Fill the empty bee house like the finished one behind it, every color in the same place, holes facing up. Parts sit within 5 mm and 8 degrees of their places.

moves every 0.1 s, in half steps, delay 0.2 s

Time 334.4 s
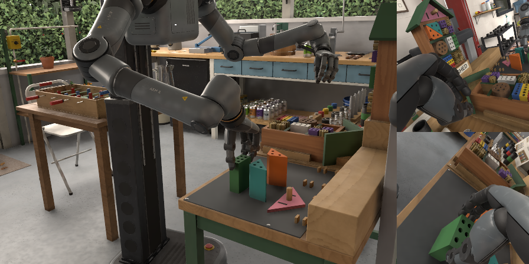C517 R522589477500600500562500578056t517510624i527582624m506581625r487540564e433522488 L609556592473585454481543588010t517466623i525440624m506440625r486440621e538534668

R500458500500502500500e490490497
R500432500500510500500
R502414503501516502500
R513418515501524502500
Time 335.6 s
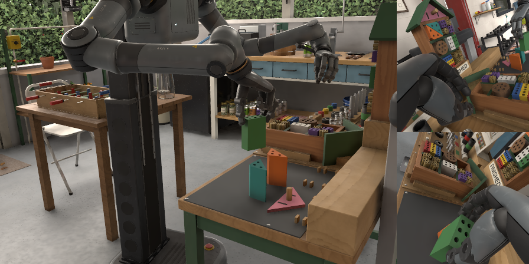C517 R535563490499600501592501540055t517510624i527581625m506581625r487541562e429516485 L609556592473585454481543588010t517466623i525440624m506440625r486440621e538534668

R536496538500534500500
R532496534500530500500e523534515
R530494530500526500500e530580555
R527494530500526500500e541622604
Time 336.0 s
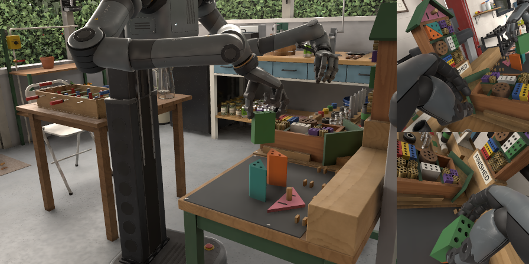C517 R543563499498600501599502512055t517510624i527581625m506581625r487541562e434520486 L609556592473585454481543588010t517466623i525440624m506440625r486440621e538534668

R531496532498530501500e557628639
R533496535500534503500e571604651
R536496538500536503500e576574650
R532496534500532503500e565544626
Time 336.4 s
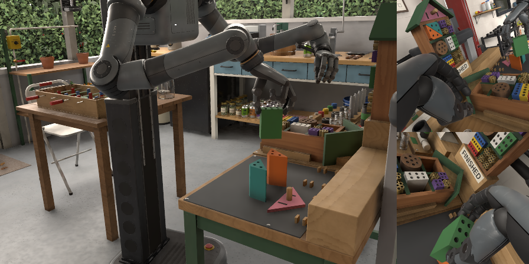C517 R550562506498600502599502490055t517510624i527581625m506581625r487541562e445544513 L609556592474585454481543588010t517466623i525440624m506440625r486440621e538534668

R517496520e536518570
R505498506498504501500
hold
hold
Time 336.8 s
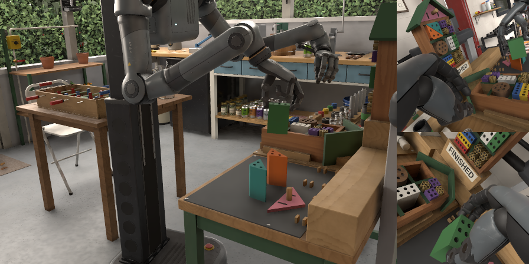C517 R555561511497600503597504475055t517510624i527581625m506581625r487541562e454550530 L609556593473584454481543588010t517466623i525440624m506440625r486440621e538534668

hold
hold
hold
R497486500
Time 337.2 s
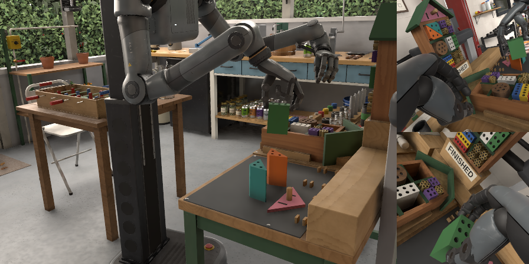C517 R554561511497600502597504475055t517510624i527581625m506581625r487541562e454550530 L609556592473585454481543588010t517466623i525440624m506440625r486440621e538534668

R497476500t501507500i500497500m500496500r500500498
R500482500t501508499i500496499r500500497
Rm500495499
R500498500t501508499r500501498
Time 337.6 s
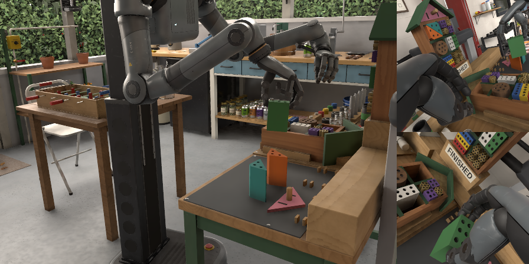C517 R554558511497600502597503475054t517510624i527581625m506581625r487541560e455550529 L609556592473585454481543588010t517466623i525440624m506440625r486440621e538534668

Rr500501498
hold
hold
R501498502500498500500
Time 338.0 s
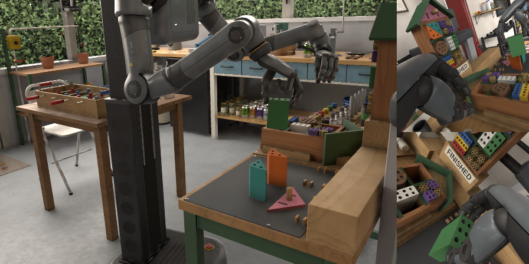C517 R554558511497600502597504475054t517510623i527581624m506580625r487542557e455550529 L609556592473585454481543588010t517466623i525440624m506440625r486440621e538534668

R504498509499492498500
R509498523496480495500
R513496538496466491500
R517494554495454486500e491496482
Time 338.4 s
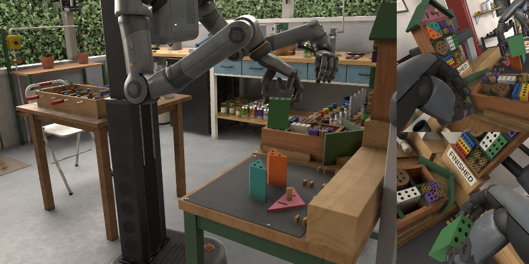C517 R555558513498600501598502483054t517510623i527581624m506580625r487542557e455550528 L609556592473585454481543588010t517466623i525440624m506440625r486440621e538534668

R518492569495446484500e490494473
R518488581497438480500e489492468
R512484591498434474500e488490467
R505482598500434470500e484488462
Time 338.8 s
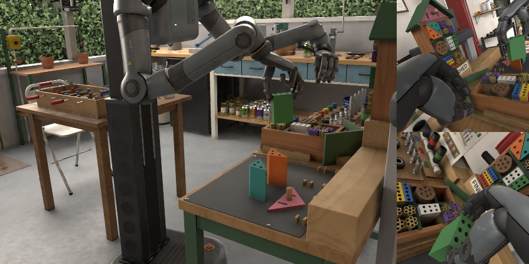C517 R560556527511599499597490523054t517510623i527581624m506580625r487542557e453548523 L609556592473585454481543588010t517466623i525440624m506440625r486440621e538534668

R498480598505436466500t499509500r500501499e481484457
R492476590512444462500e475478449
R488478575516456461500e468472439
R488488548518474464500e463464436
